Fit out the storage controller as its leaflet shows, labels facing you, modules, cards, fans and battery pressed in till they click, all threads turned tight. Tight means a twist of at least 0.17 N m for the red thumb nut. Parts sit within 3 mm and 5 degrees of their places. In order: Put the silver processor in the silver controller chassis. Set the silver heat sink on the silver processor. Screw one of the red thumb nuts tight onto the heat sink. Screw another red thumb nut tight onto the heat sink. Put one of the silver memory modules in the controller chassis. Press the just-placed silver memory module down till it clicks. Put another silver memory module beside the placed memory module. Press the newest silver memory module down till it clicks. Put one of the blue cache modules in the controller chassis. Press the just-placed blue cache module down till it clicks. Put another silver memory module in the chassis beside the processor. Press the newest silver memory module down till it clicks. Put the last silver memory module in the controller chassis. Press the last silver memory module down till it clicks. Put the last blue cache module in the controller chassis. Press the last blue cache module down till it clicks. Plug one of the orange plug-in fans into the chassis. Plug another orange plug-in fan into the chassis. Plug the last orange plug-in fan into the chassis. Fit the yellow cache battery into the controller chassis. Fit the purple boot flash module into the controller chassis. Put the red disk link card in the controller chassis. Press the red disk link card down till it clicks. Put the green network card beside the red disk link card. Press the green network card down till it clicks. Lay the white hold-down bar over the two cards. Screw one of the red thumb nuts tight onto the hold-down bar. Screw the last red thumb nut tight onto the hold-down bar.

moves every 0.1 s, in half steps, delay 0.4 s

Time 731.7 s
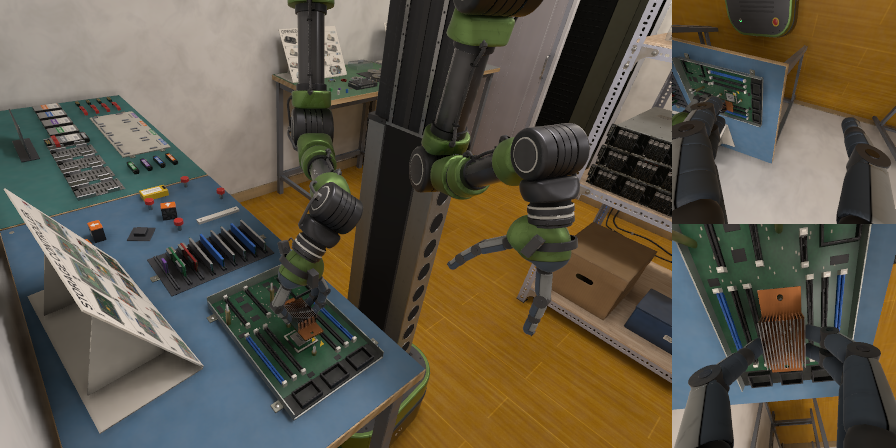C534 R487654395499600500579500561039t500472645i512528646m488528646e487595491 L565611371469595505565525428126t500575645i512426647m488426647e557597453

hold
R497496501501500498500
R496496500503500499500
R496498500
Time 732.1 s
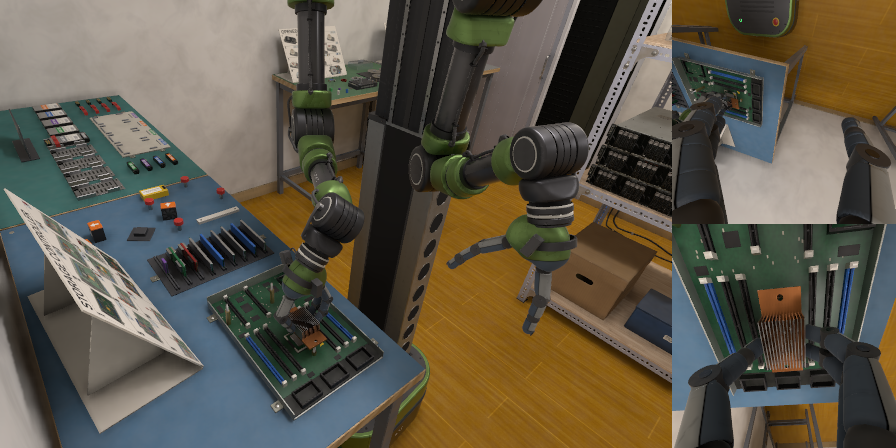C534 R488658394500600500577500563039t500472645i512528646m488528646e487594490 L565611371469595505565525428126t500575645i512426647m488426647e557597453

R498504499
R499510502
R499518502
R501522503
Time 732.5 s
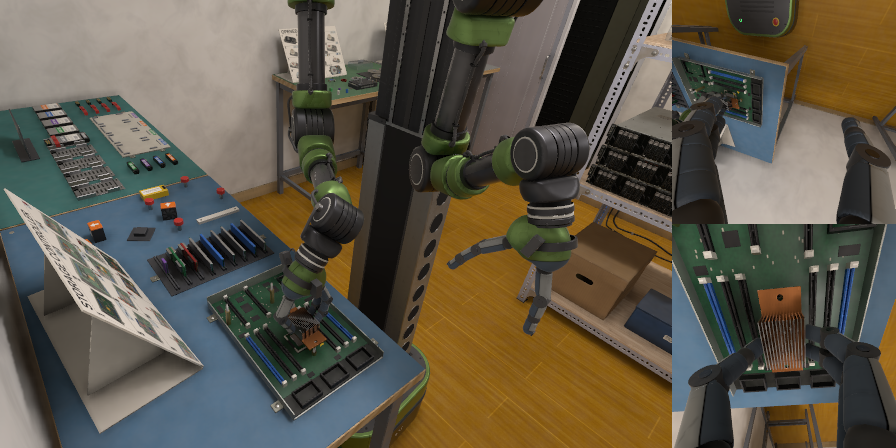C534 R488658394500600500577500563039t500472645i512528646m488528646e487594490 L565611371469595505565525428126t500575645i512426647m488426647e557597453

R501524503
R500524504
R499520502
R499514502
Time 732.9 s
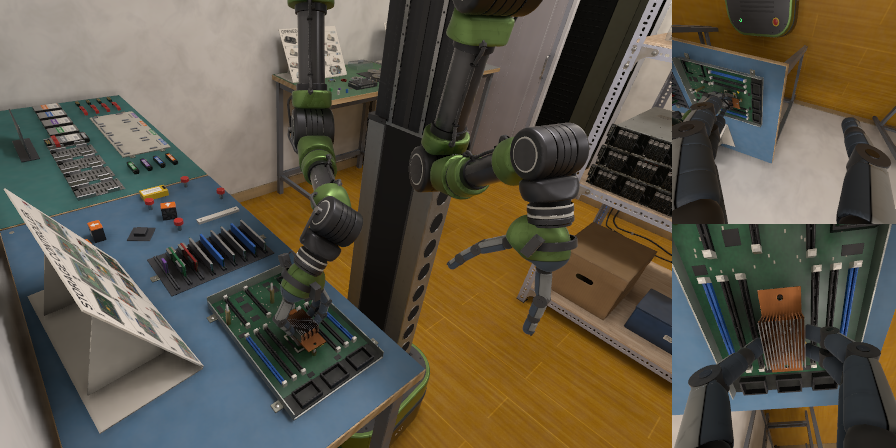C534 R488660394500600501577499563039t500472645i512528646m488528646e487594489 L565611371469595505565525428126t500575645i512426647m488426647e557597453

hold
R501500503
hold
hold
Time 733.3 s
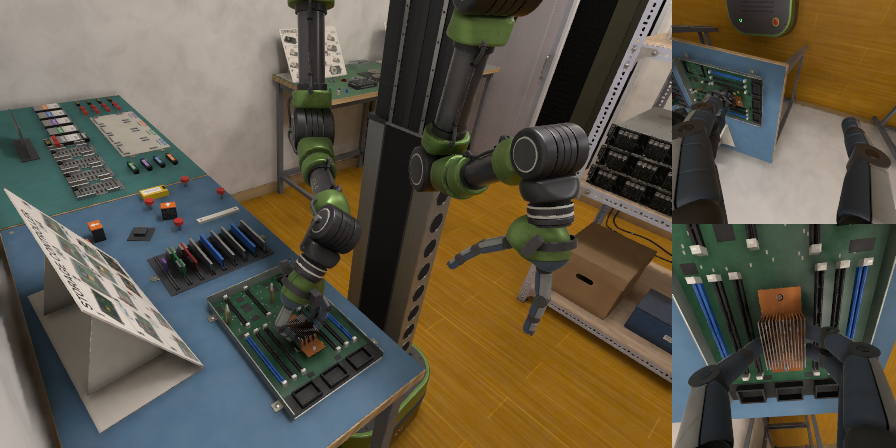C534 R488664394500600501577499563039t500472645i512528646m488528646e487594488 L565611371469595505565525428126t500575645i512426647m488426647e557597453

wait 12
Rt500515496m500488497
Rt500507499i500494499m500494499
Rt500499500i500501500m500501500
Rt500498500i500502500m500502500
Rt500497500i500503500m500503500
Rt500497500i500504500m500504500
Rt500495500i500505500m500505500
hold
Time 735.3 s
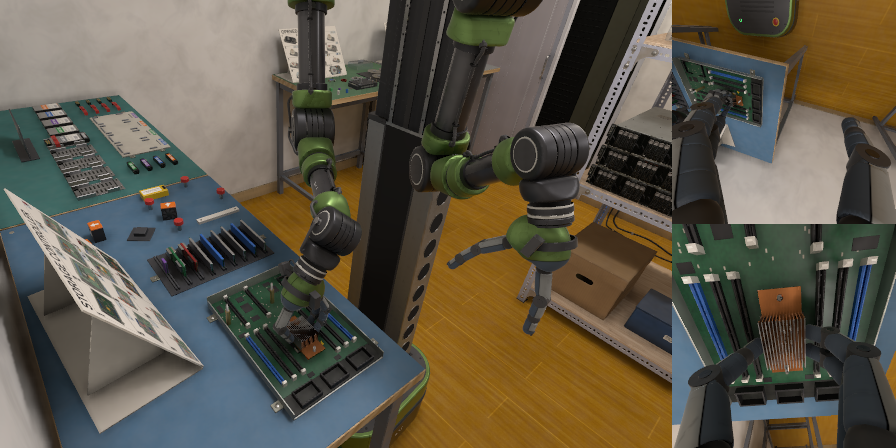C534 R488665393500600501578499563042t500470645i512529647m488529646e487594488 L565611371469595505565525428126t500575645i512426647m488426647e557597453

hold
hold
hold
hold
hold
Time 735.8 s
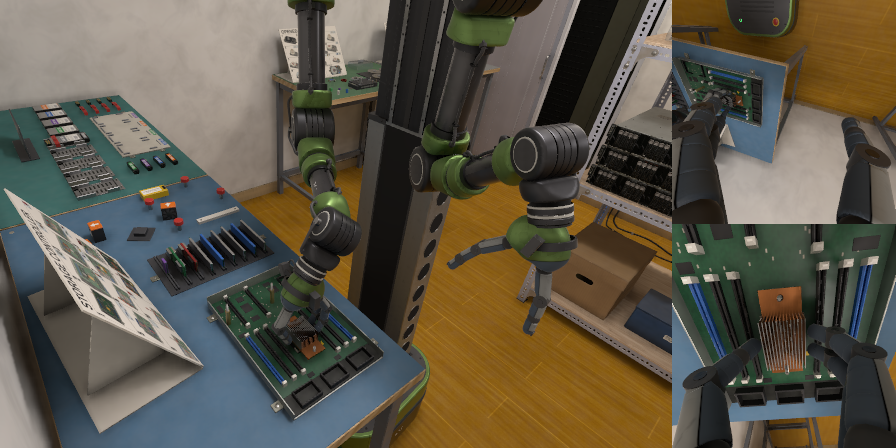C534 R488665393500600501578499563052t500465645i512534647m488534646e487594488 L565611371469595505565525428126t500575645i512426647m488426647e557597453

R498478503
R497452505i500499500m500499500
R481432523500504500500t500504500i500495500m500495500
R456430551500510500500
R430444577500516500500t500505500i500495500m500495500
R411464596500518500500t500504500i500495500m500495500
R402482606500518500500t500504500i500496500m500496500
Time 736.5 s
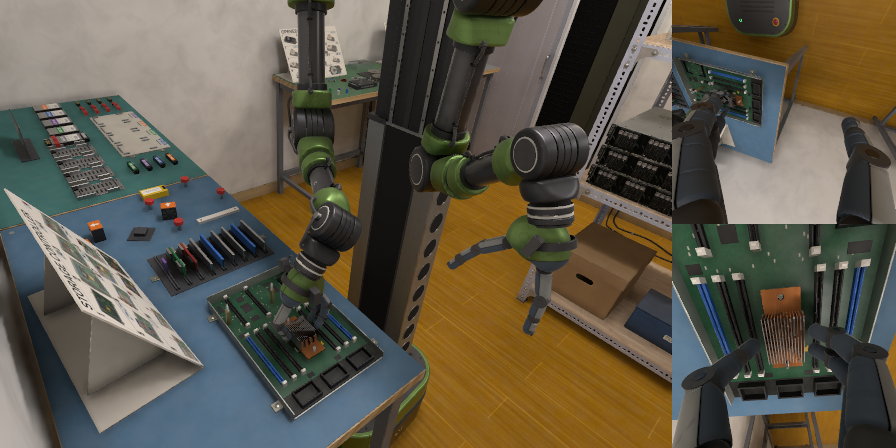C534 R487661394500600501578499563053t500465645i512534647m488534646e487594489 L565611371469595505565525428126t500575645i512426647m488426647e557597453

R399490611500518500500t500502500i500498500m500498500
R399494611502518501500t500507499i500494499m500494499
R399494611502520501500t500502500i500498500m500498500
R399494611502520501500t500508498i500493498m500493498
